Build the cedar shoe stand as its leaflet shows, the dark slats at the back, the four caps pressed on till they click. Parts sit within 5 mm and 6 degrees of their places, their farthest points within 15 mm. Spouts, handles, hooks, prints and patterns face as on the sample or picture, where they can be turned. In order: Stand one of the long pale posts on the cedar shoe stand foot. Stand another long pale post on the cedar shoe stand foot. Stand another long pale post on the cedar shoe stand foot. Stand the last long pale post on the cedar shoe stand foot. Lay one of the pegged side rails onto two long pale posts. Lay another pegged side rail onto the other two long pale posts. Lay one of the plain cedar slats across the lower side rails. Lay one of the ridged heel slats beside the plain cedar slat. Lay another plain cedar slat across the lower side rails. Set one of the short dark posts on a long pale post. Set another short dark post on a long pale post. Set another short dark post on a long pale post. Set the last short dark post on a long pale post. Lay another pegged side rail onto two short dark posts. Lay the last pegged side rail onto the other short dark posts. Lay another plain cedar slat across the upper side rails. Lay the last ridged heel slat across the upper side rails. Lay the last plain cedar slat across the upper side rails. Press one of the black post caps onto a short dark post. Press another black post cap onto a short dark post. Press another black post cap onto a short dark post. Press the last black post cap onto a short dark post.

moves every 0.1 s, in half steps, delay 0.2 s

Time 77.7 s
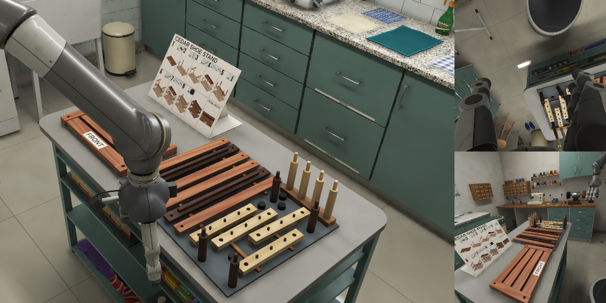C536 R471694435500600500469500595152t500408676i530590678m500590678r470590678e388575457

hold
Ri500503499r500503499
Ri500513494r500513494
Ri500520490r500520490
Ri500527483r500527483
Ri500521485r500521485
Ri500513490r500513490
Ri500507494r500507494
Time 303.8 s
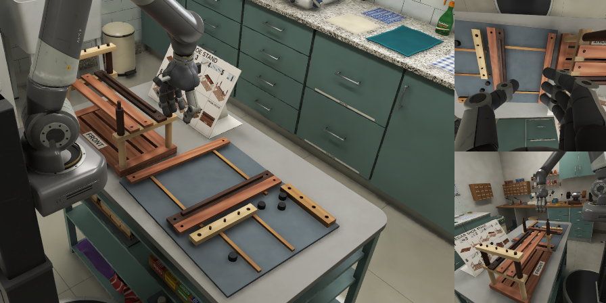C536 R479701576497600504435495575045t500465676i530533678m500533678r470533678e428572516

R566536427
R566542429
R563550432500502500500
R560558436
R555566441
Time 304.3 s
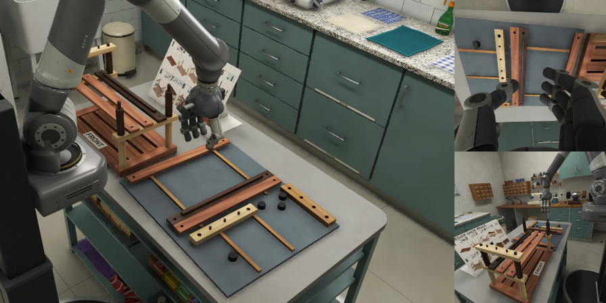C536 R500712554497600504435496576045t500465676i530533678m500533678r470533678e442577513

R550572446
R543580455
R538586460499502498500
R530594468
R522596476
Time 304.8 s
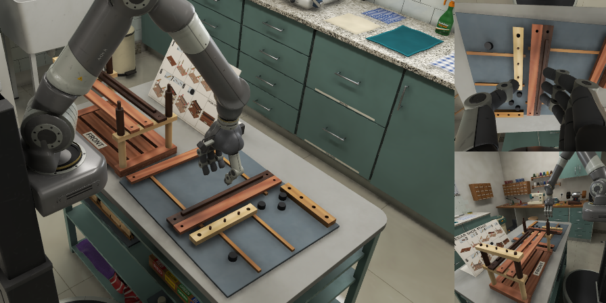C536 R513730540497600504436495576045t500465676i530533678m500533678r470533678e458585511

R514592485
R508584492
R503562497
R500540500
R500518502
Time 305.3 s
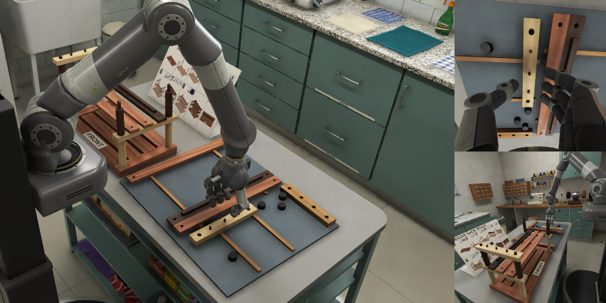C536 R519757533497600503436496577045t500465676i530533678m500533678r470533678e478602512

hold
hold
hold
R499510498
R495522497
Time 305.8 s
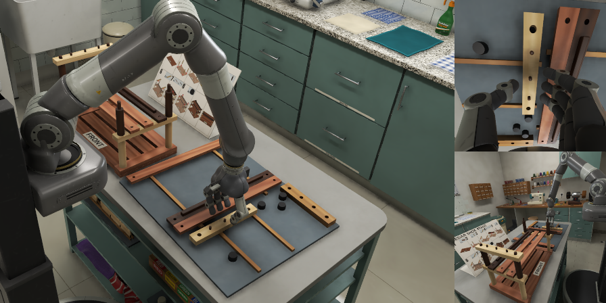C536 R519761533498600503436496577045t500465676i530533678m500533678r470533678e479604513

R495530497500500498500
R498532500
R498530500
R500524500
R500512498
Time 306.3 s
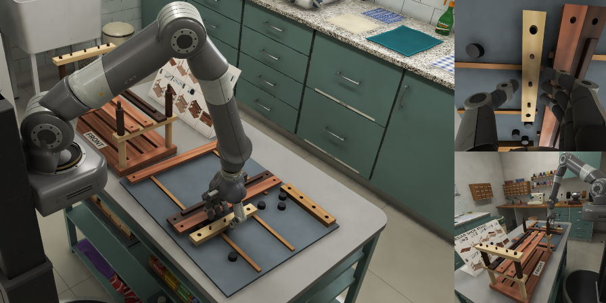C536 R518767533499600503436497577045t500465676i530533678m500533678r470533678e482608514

hold
hold
hold
Rt500504500i500496500m500496500r500496500
hold
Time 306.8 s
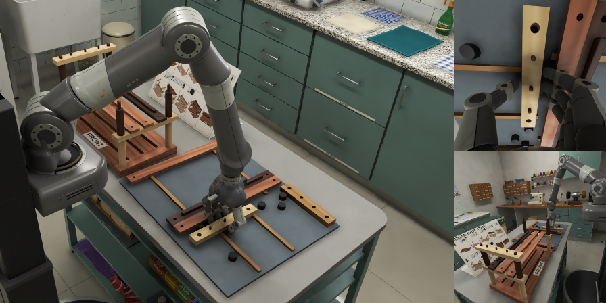C536 R518770532499600503436497577045t500465676i530533678m500533678r470533678e483610514

Rt500504500i500496500m500496500r500496500
Rt500504500i500496500m500496500r500496500
Rt500504500i500496500m500496500r500496500
Rt500504500i500496500m500496500r500496500
Rt500499500i500501500m500501500r500501500
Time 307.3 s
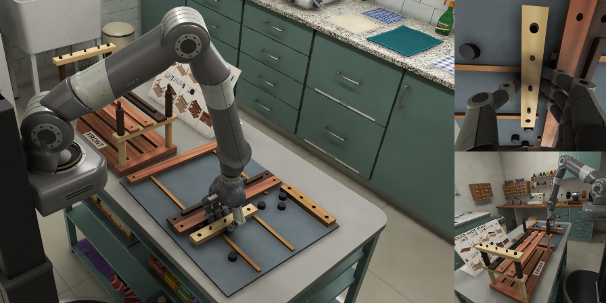C536 R518770532499600503436497577034t500470676i530527678m500527678r470527678e483610514

Rt500508498i500497499m500497499r500497499
Rt500516495i500492498m500493498r500492498
Rt500522492i500488497m500489497r500488497
R500498502m500489497
R500486500i500488497m500488497r500488497
R498470501t500521493
R489450510
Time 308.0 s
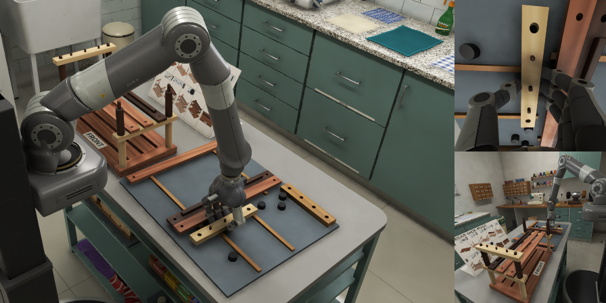C536 R518770533499600503436497577030t500472675i530526678m500526678r470526678e483610514

R479434522
R464430539
R453432553
R447438562500498502500
R442442563
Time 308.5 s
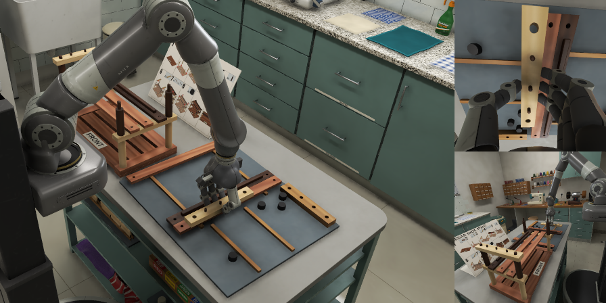C536 R510752541499600503436497577030t500472675i530526678m500526678r470526678e470596517

R442444563500498500500
R442446563
R442446563e437466524
R442444563500498502500e438468519
R440444564
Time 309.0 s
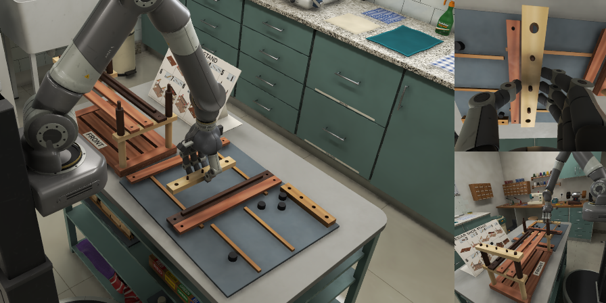C536 R495736558499600503435497576030t500472675i530526678m500526678r470526678e453584523

R442446563
R442446563
R442444563
R444444563500498500500
R444446563
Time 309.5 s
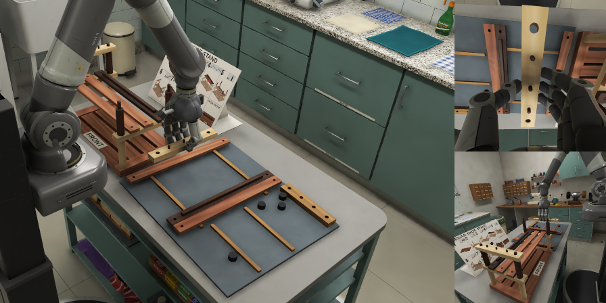C536 R478721576499600503435497576030t500472675i530526678m500526678r470526678e437577525

R442446565501498502500
R442444565
R442444563
R442446563500498500500
R442446563
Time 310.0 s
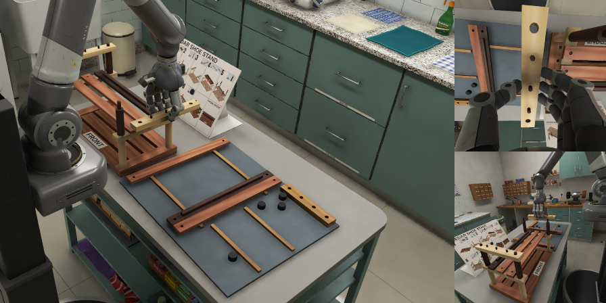C536 R462705594499600503433497575030t500472675i530526678m500526678r470526678e426574524

R442448565
R445460561501498502500
R450478554
R469502536
R486520515
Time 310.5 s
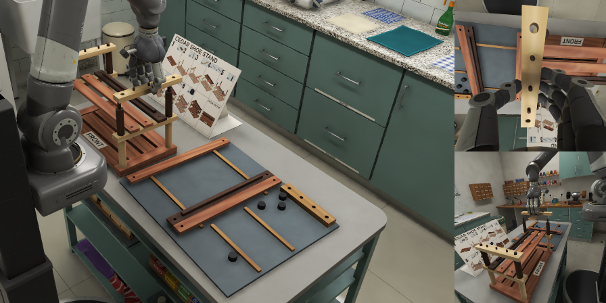C536 R447694611498600503432497574030t500472675i530526678m500526678r470526678e422574528

R498516501
hold
R500500498
hold
hold
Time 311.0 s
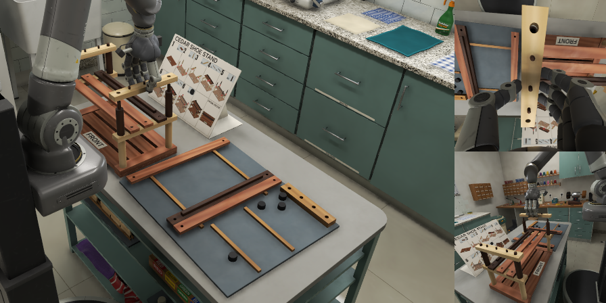C536 R445697613498600504432496573030t500472675i530526678m500526678r470526678e423575530

hold
R500502500
R502506500
R502510500
R502510500502498500500
R502510500
R500510500
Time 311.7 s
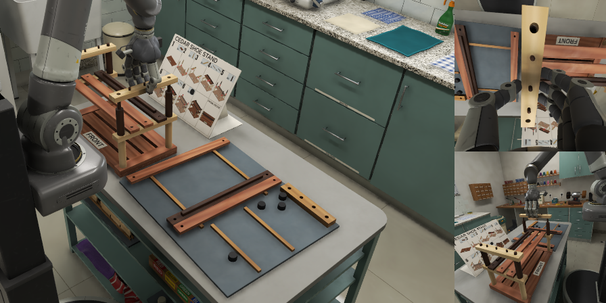C536 R445698613498600504432496573030t500472675i530526678m500526678r470526678e424575531

R500510500
R500510500
R500510498
R500510498
R500510500
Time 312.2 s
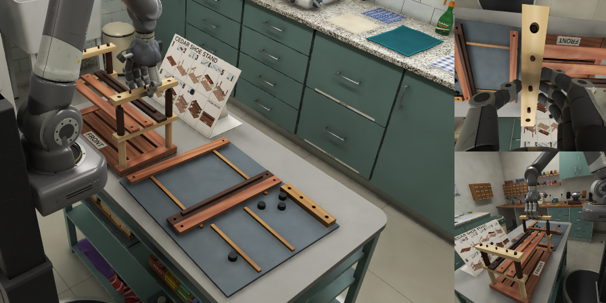C536 R445701613498600504432495573030t500473675i530526678m500526678r470526678e425576532

R500512500500502500500
R500512500
R500510498
R500508498
R500510500
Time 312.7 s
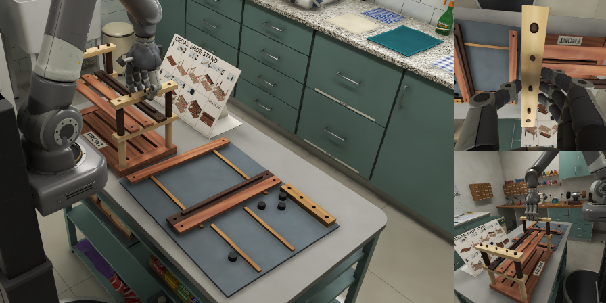C536 R445704613498600504432495574030t500473675i530526678m500526678r470526678e426576533

R500510500
R500510500
R500510500
hold
R500500500
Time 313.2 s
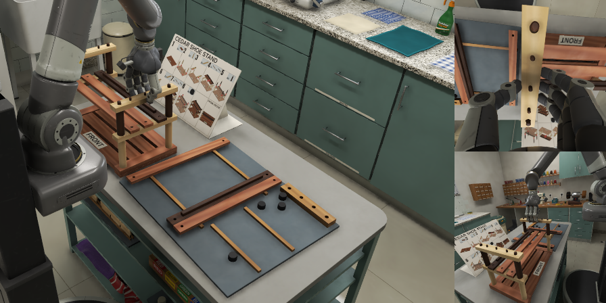C536 R445707613498600504432495574030t500473675i530526678m500526678r470526678e427577535

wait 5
Rt500519493r500488496
Rt500509497i500494498m500495498r500494498
Rt500499500i500501500m500501500r500501500
Rt500499500i500502500m500502500r500502500
Rt500498500i500503500m500503500r500503500
Rt500497500i500504500m500504500r500504500
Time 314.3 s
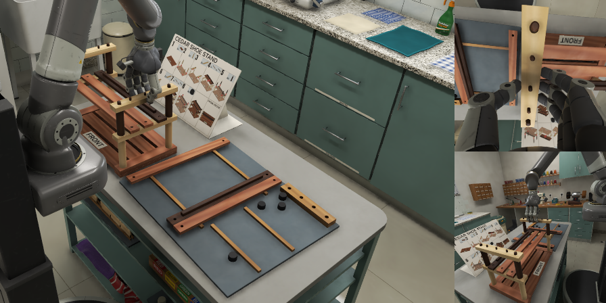C536 R445707613498600504432495574034t500470676i530528678m500528678r470528678e427577535

Rt500493500i500506500m500506500r500506500
Rt500494500
Rt500496500
Ri500501500m500501500
hold
hold
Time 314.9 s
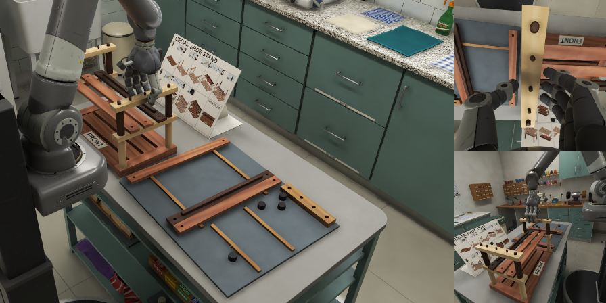C536 R445707613498600504432495574047t500464676i530534678m500534678r470534678e427577535

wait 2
R500498498
R500490498
R500478500
R511460505
R529444509
R550440514
R569446520498502501500
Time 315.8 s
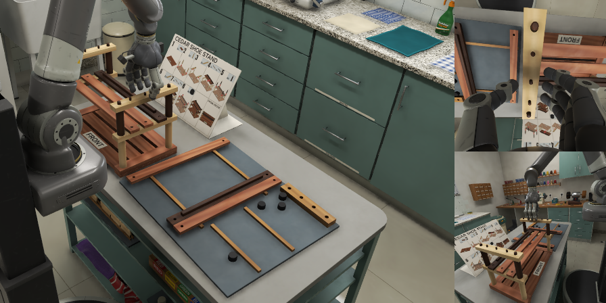C536 R447700614498600505432495574047t500464676i530534678m500534678r470534678e426576532

R582452525498504501500
R588458529
R590468527500504500500
R591484525
R582516525499502498500
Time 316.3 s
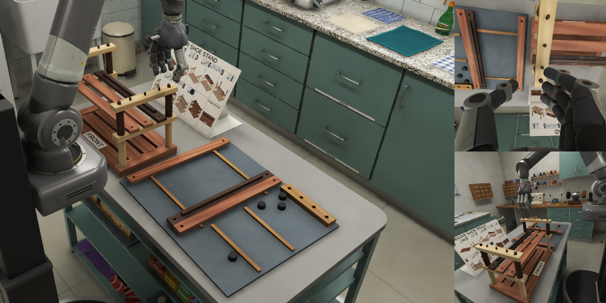C536 R468686620497600504434495575047t500464676i530534678m500534678r470534678e431578534

R567556522499502498500
R550582516
R535594510
R523598507502502499500
R517600506
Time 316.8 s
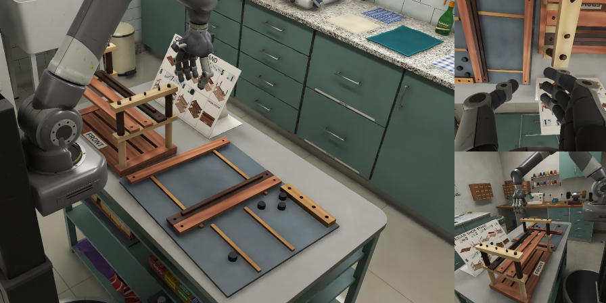C536 R487698625497600502436497576047t500464676i530534678m500534678r470534678e444587544

R513600505
R510602502
R506602501
R504600501
R504602501
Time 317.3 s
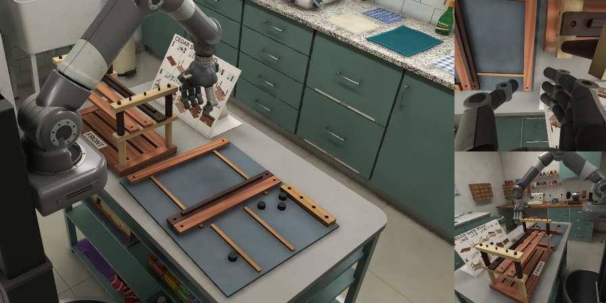C536 R492726626498600503436496577047t500464676i530534678m500534678r470534678e454599553

R502602500500500500500
R500594500
R500584500
R500568500
R500546500
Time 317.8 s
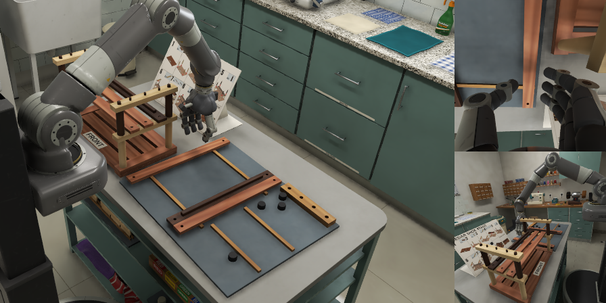C536 R492753627497600502436497577047t500464676i530534678m500534678r470534678e461614561

R500524500
R498508500
hold
hold
R500502500
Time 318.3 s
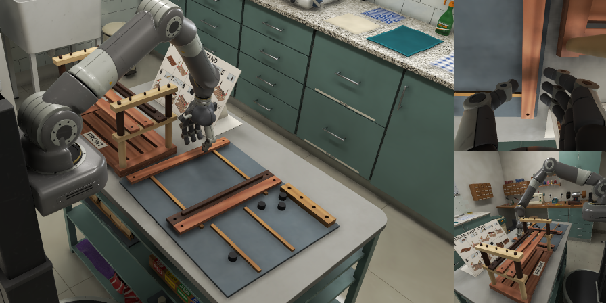C536 R492762627498600503436496577047t500464676i530534678m500534678r470534678e464621565

R500510498
R500520498
R500530500
R500534500
R500530500
R502522500
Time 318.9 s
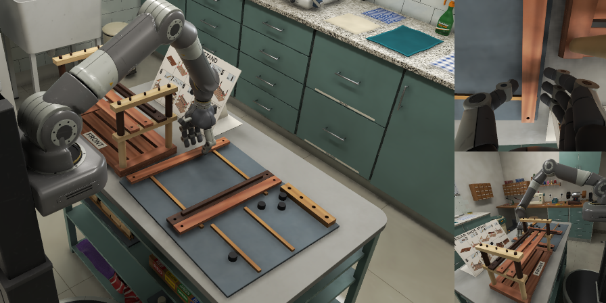C536 R492766627498600503436496577047t500464676i530534678m500534678r470534678e464624566

R500512500
hold
hold
hold
Rt500504500i500495500m500496500r500495500
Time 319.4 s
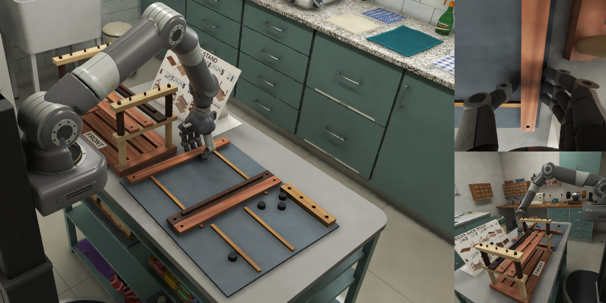C536 R492772627498600503436496577047t500464676i530534678m500534678r470534678e465628567

Rm500495500
Rt500505500i500495500m500495500r500494500
Rt500504500i500495500m500495500r500494500
Rt500504500i500495500m500495500r500494500
Rt500499500i500495500m500495500r500499500
Rt500503499i500498499m500499499r500498499
